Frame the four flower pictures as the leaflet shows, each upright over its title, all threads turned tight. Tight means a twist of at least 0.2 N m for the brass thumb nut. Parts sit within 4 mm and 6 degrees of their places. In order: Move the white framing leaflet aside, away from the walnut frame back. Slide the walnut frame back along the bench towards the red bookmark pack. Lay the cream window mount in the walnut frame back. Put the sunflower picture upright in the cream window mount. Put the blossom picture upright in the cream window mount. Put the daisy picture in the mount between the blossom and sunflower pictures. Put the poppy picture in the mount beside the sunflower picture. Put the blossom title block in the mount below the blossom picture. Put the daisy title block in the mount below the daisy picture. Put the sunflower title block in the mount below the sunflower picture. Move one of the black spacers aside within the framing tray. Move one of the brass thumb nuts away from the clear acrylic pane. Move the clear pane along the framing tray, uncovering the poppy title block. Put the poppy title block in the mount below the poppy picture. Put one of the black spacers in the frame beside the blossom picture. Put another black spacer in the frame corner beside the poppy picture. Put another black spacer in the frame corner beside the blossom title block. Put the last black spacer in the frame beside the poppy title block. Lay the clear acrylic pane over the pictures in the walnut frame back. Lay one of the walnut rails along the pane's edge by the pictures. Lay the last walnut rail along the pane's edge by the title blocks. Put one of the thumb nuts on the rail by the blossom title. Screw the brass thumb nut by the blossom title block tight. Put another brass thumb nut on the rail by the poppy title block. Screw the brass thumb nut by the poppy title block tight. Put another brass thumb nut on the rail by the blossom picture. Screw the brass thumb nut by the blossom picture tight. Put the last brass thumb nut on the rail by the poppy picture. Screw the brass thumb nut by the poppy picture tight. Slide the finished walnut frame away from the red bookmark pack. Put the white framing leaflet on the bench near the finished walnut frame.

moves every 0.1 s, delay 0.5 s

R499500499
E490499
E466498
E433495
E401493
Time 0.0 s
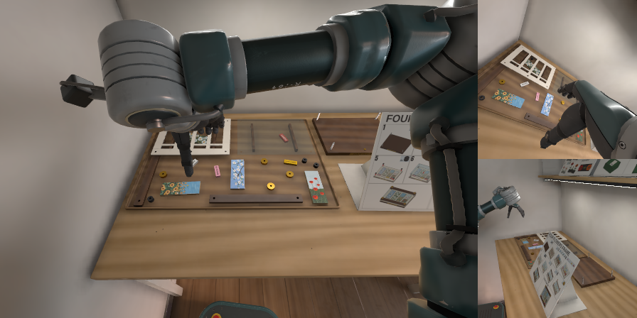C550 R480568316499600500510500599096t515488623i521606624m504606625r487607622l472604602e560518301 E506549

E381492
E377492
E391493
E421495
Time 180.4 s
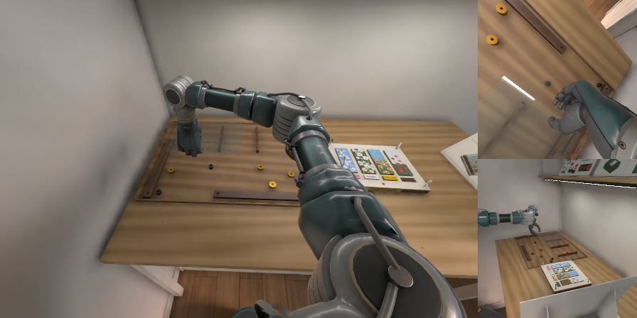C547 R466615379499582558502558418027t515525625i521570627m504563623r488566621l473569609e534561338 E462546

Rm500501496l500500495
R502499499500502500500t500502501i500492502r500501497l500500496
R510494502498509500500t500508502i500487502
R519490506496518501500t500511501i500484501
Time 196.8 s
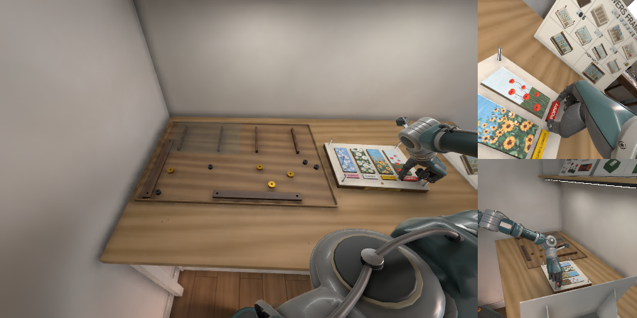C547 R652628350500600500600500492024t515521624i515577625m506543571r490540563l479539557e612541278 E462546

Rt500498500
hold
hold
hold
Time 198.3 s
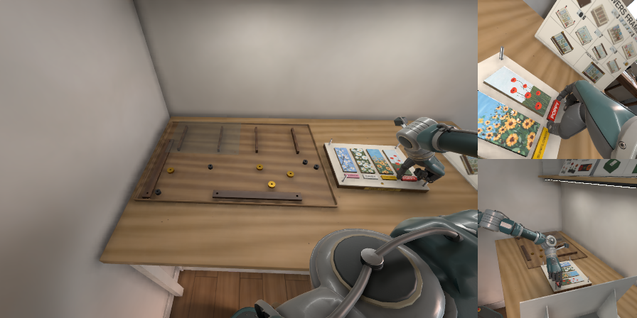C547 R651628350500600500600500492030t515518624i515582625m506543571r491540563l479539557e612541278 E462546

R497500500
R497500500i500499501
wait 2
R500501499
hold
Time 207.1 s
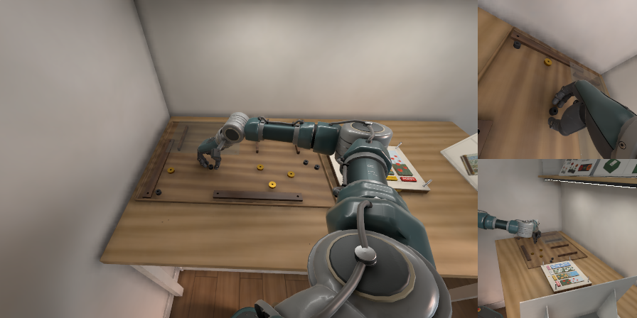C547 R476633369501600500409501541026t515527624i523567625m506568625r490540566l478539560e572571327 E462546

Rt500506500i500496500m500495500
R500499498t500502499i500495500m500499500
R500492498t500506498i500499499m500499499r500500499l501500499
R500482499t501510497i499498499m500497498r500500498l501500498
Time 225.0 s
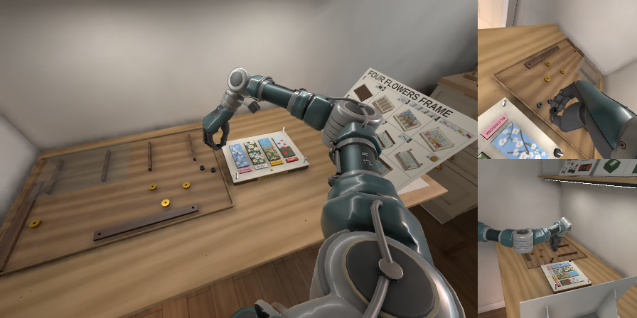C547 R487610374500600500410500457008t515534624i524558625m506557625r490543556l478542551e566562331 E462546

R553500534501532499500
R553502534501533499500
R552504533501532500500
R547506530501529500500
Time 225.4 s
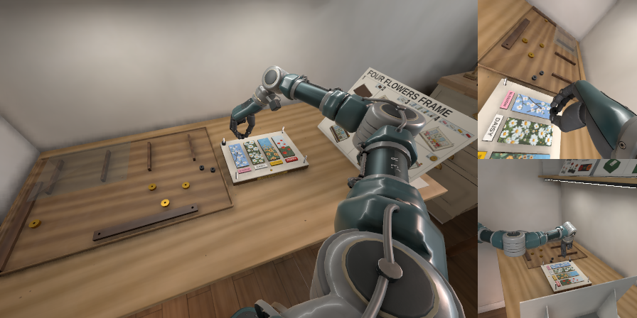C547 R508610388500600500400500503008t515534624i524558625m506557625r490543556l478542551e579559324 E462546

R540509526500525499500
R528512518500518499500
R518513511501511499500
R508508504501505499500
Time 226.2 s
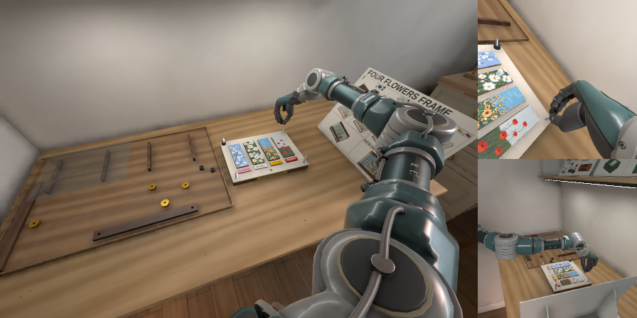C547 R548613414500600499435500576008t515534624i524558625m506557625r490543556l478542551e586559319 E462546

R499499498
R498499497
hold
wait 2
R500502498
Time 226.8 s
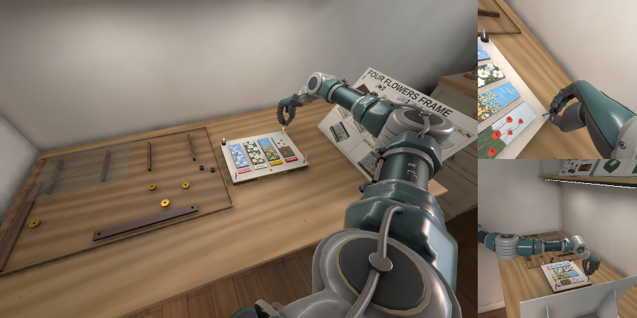C547 R551617417500600500440500580008t515534624i524558625m506557625r490543556l478542551e586559319 E462546

R500505498
R500506499
R500505500
R500504499
R500504498
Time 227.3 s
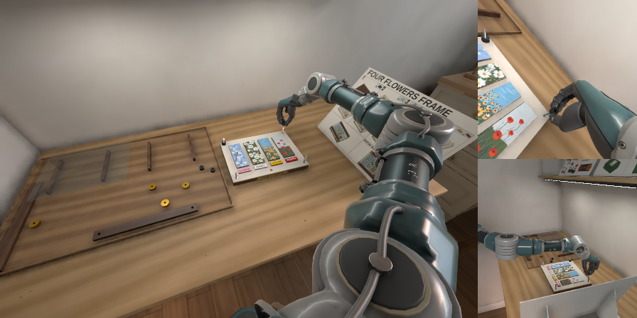C547 R551617416500600500440500580008t515534624i524558625m506557625r490543556l478542551e586559319 E462546

hold
hold
hold
R499505498
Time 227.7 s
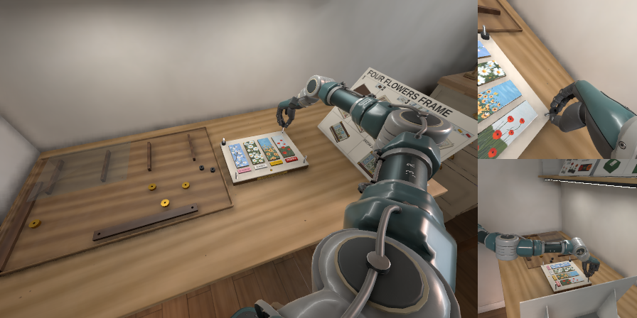C547 R551619417500600500440500580008t515534624i524558625m506557625r490543556l478542551e586560319 E462546

R499511498
R500514498e495502505
R500513498
R499508498
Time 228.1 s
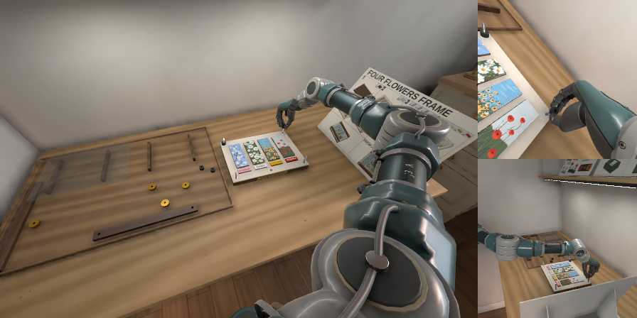C547 R551621417500600500440500580008t515534624i524558625m506557625r490543556l478542551e586560319 E462546

R499505498t502508498i498494498m500497499
Rt501503499i499498499m500499499
Rt500499500i500501500m500501500
Ri500501500m500502500
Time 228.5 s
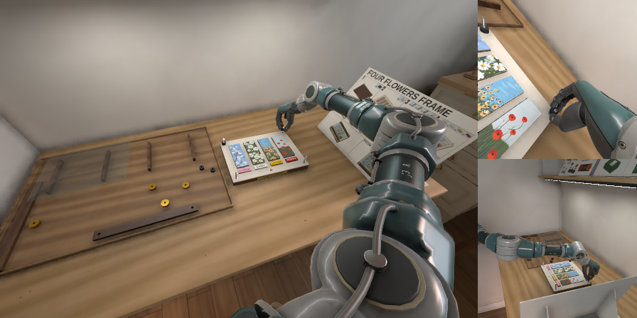C547 R551624416500600500440500580008t515534624i524558625m506557625r490543556l478542551e585561320 E462546

Rt500499500i500502500m500502500
Rt500498500i500502500m500503500
Rt500496500i500503500m500503500
Rt500498500i500503500m500503500
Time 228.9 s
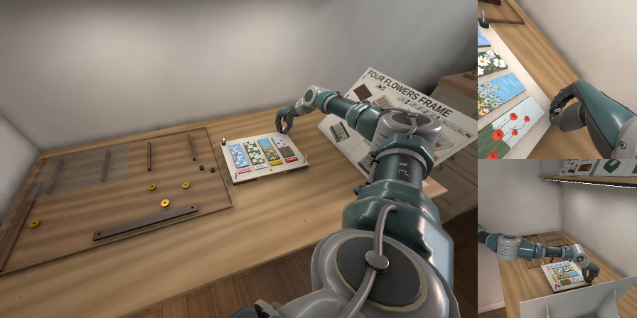C547 R551628416500600500440500580009t516533624i524558625m507557625r490543556l478542551e584561320 E462546

Rm500503500r500499502l500499501
Rr500498506l501498505
R500498498i500501500m500502501r500498504l500498504
R500492498r500499506l501499506
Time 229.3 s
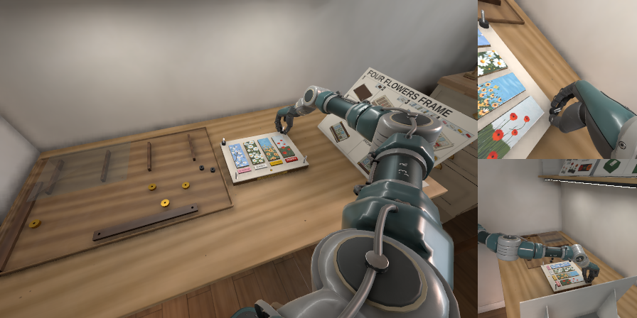C547 R551628416500600500440500580014t515531624i524561625m506560625r490543556l478542551e584561320 E462546

R500485498r500499505
R499482498l501500504
R499482498r500500502
R499482499r500500501
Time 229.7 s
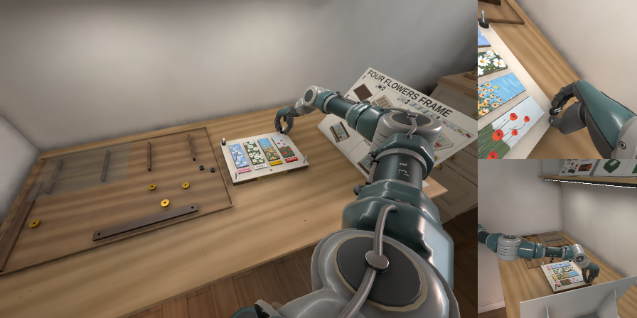C547 R551628416500600500440500580019t515529624i524564625m507563625r490542558l478541553e584561320 E462546

R500483499
R500489498
hold
hold
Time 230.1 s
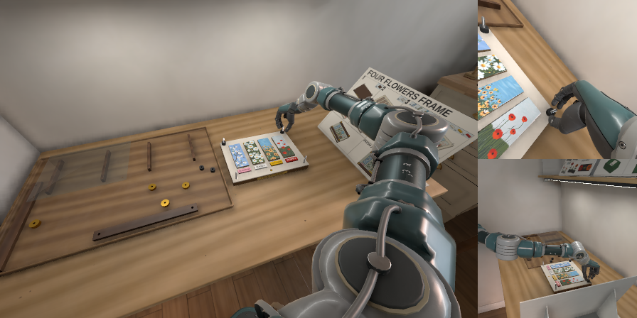C547 R551623416500600500440500580020t515529624i524564625m507565626r490540565l479539559e585560319 E462546

hold
R491493492500498500500
R481486485500496500500t500498500i500503500m500503500
R469485477500493500500t500495500i500505500m500505500
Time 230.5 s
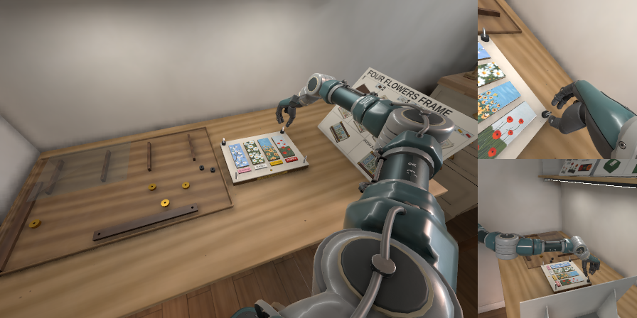C547 R551617416500600500440500580020t515529624i524564625m507565626r490540566l479539560e586559319 E462546

R459488470500491501500
R452492465500489501500
R449494462500488500500
R448497461499487500500
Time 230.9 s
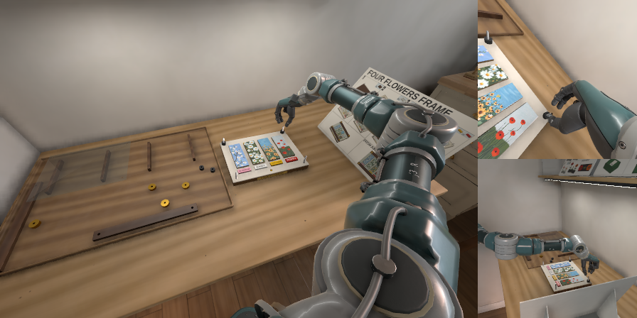C547 R550616415500600500439500580020t515529624i524564625m507565626r490540566l479539560e587558318 E462546

R448498462499487500500
R448499462500487501500
R448499462500488501500e492501508
R448502461500488500500e487501511
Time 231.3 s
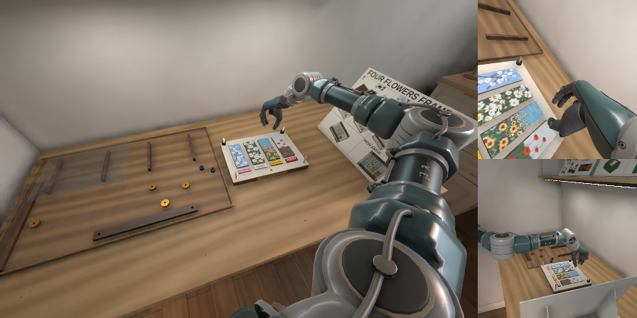C547 R531611402500600501428499570030t515524624i524569625m507569626r490540566l479539560e590557316 E462546

R449505462500488500500
R452512464499488500500
R456516468499489500500
R464520473500491501500
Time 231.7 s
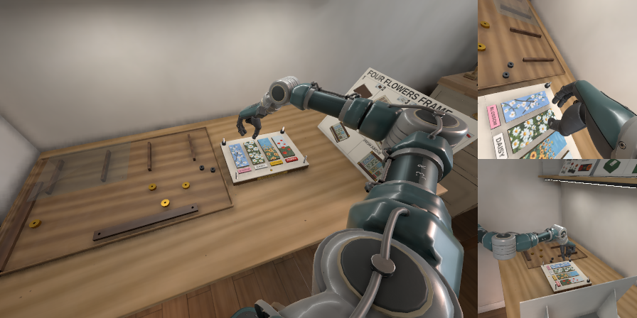C547 R509611387500600501416500555030t515524624i524569625m507569626r490540566l479539560e589557317 E462546

R473521479500494501500
R485521487500496500500
R492517493
R497510496
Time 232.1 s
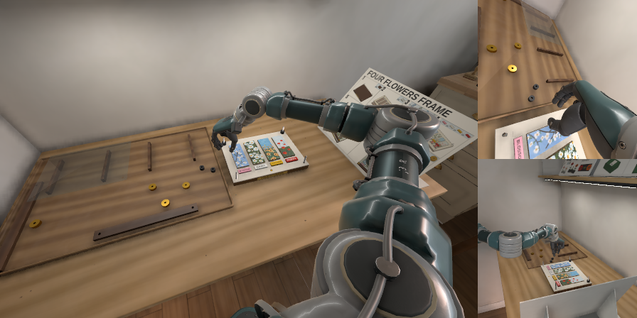C547 R488614372500600500408500539030t515524624i524569625m507569626r490540566l479539560e582559322 E462546

R499503498
hold
hold
hold
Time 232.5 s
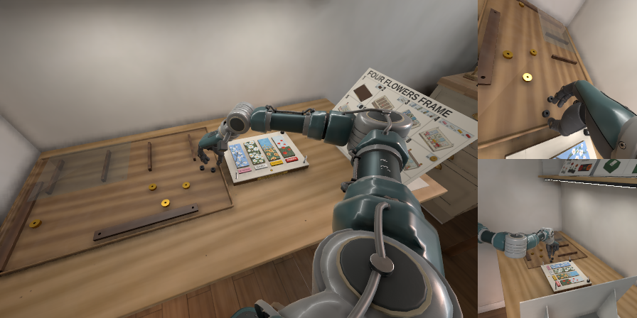C547 R478624365500600500405500531030t515524624i524569625m507569626r490540566l479539560e576563326 E462546

hold
R500499499
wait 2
R501507500t500501500i500499500m500499500
R501514501e498502501
R501516500e498501501
R500513499t500503500i500498500m500497500
R499509498t500505500i500495500m500494500
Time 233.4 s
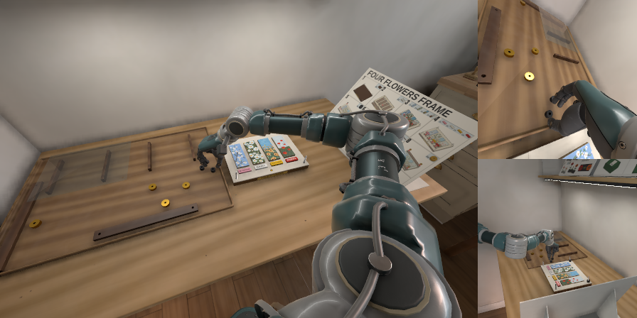C547 R478625364500600500405500531030t515524624i524569625m507569626r490540566l479539560e575564326 E462546

R499506498t500505500
R500502499t500505500i500495500m500494500
R501500499t500504500i500495500m500494500
Rt500505500i500495500m500494500
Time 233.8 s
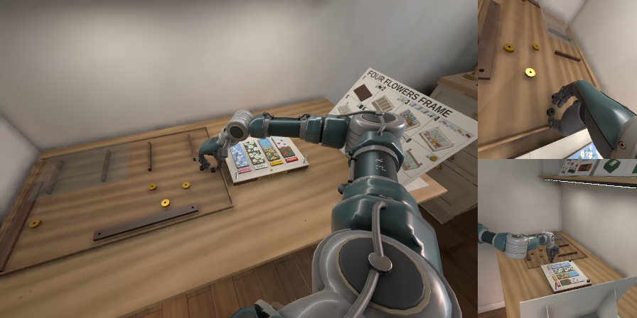C547 R478629365500600500405500532029t515525624i524568625m507569626r490540566l479539560e575565327 E462546

Rt499505500i500495500m500494500
Rt500502499i499499499m500499499
Rt500506498i499498499m500498498r500500499l500500499
R501499498t501511496i499496498m499496497r500500497l500500497
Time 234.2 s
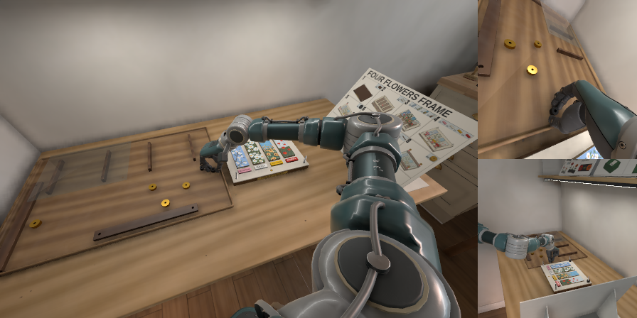C547 R478633365500600500405500531019t515529624i524564625m507563626r490540566l479539560e574566327 E462546

R500491498t501512496i499495498m499495498
R499480499i499494498r500500497l501500497
R500471498t500510497m500495498r500500497
R503467496l501501498
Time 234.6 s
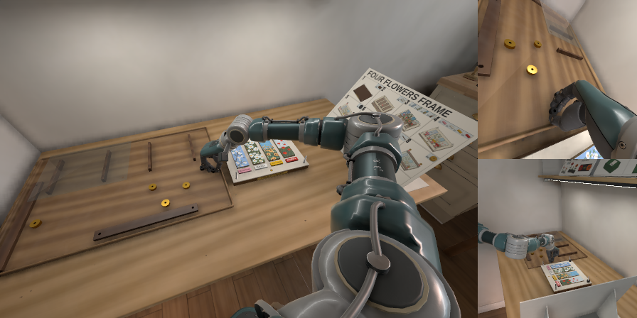C547 R478633365500600500405500531011t515532625i524559626m507557626r490540566l479539560e574566327 E462546

R508464494r500500497l500500498
R516466490500502500500
R528472484500504500500r500501497l500500498
R539482477500505500500
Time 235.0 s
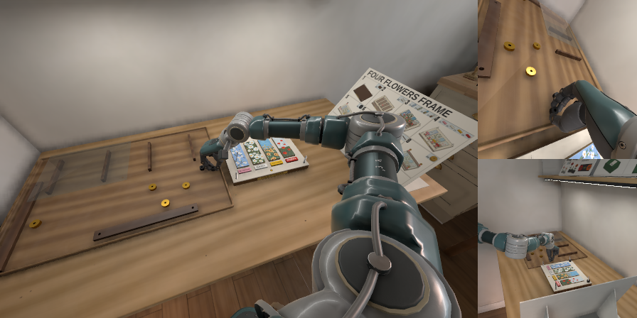C547 R478629365500600500405500532009t516534624i524560625m506557625r490540563l479540557e575564326 E462546

R540498477500505500500
R533513480499504500500r500501499l500501499
R519519488499503500500
R508518494
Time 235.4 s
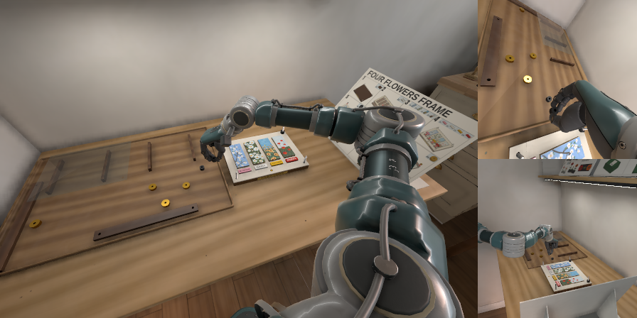C547 R482615363500600500405500533009t516534624i524560625m506557625r490540559l479540554e580560324 E462546

R502511497r499501499l500501499
hold
hold
hold
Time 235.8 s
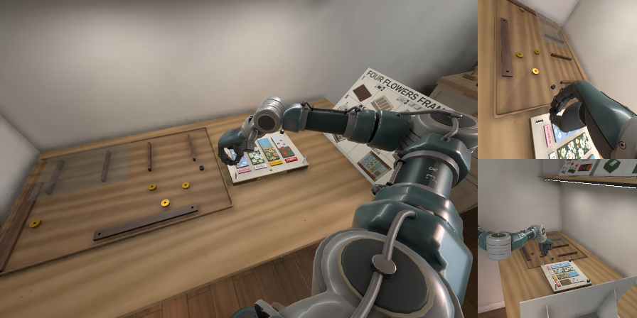C547 R497613355500600500408499539009t516534624i524560625m506557625r490541557l479540552e594556312 E462546

R501500497
R502500496
R501500496
hold
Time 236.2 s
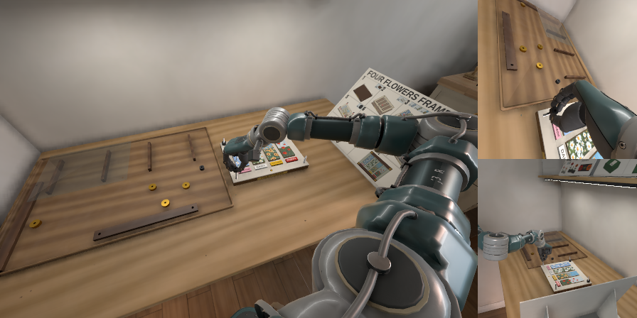C547 R500618353500600500408500540009t516534624i524560625m506557625r490542556l478542551e596555310 E462546

hold
hold
R500500499
R500501499
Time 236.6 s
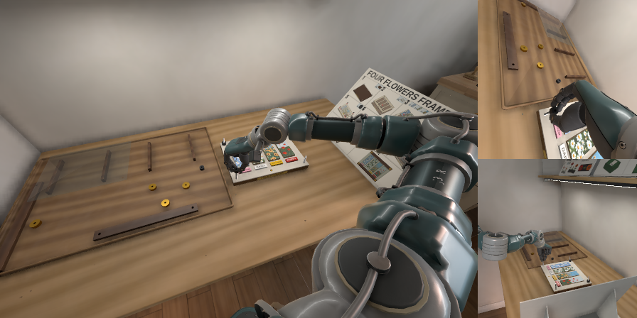C547 R500618352500600500409500540009t516534624i524560625m506557625r490542556l478542551e596555310 E462546

R500503500
R499504500
R499504500
R500504499
R500503498
hold
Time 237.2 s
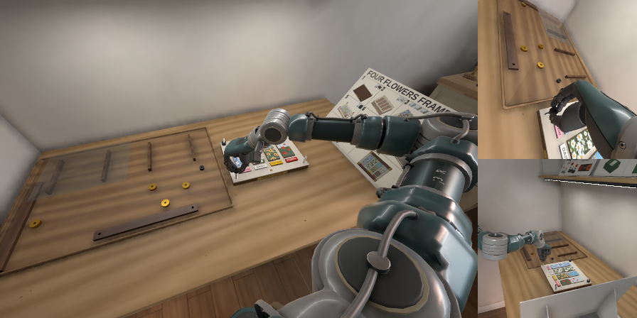C547 R500619352500600500408500540009t516534624i524560625m506557625r490542556l478542551e596555310 E462546

hold
hold
R500505499
R500511499
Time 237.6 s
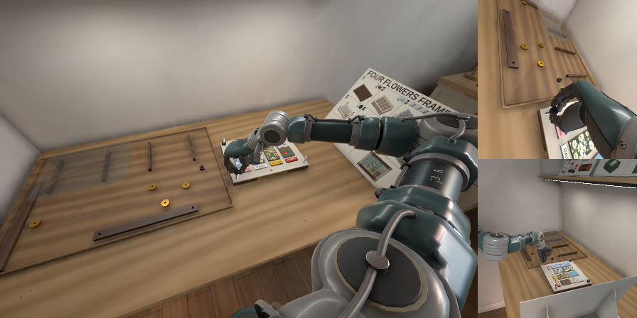C547 R500621353500600500408500540009t516534624i524560625m506557625r490542556l478542551e596556310 E462546

R500514499
R500513498
R500509498
R499505499t499507498i499495499m500497499
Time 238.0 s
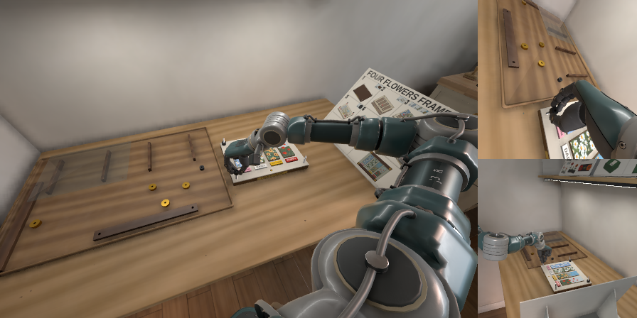C547 R500621353500600500408500540009t516534624i524560625m506557625r490542556l478542551e596556310 E462546

Rt500502500i500498500m500499500
Rt500499500i500501500m500501500
Rt500499500i500502500
Rt500499500i500502500m500502500
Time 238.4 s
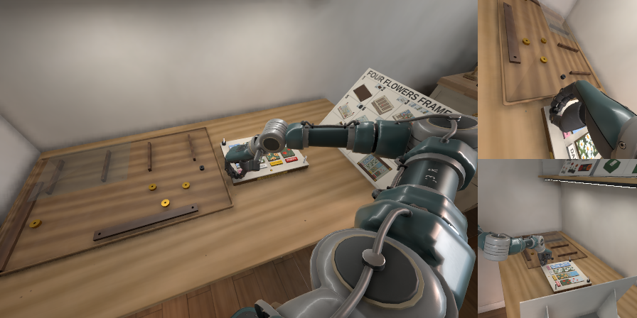C547 R501627353500600500408500540009t516534624i524560625m506557625r490542556l478542551e595557311 E462546

Rt500498500i500503500m500503500
hold
Rm500504500r500500503l501498502
Rr500499504l500499502
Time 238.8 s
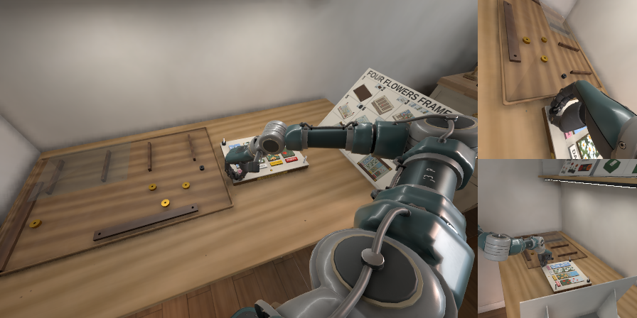C547 R500628353500600500408500540012t515532624i524561626m506558625r490542556l478542551e594557312 E462546

Rr501497504l501498505
R500498498t500499500m500501500r500499505l500500504
R500493498r500500504l500499502
R500486498r500501503l500500502
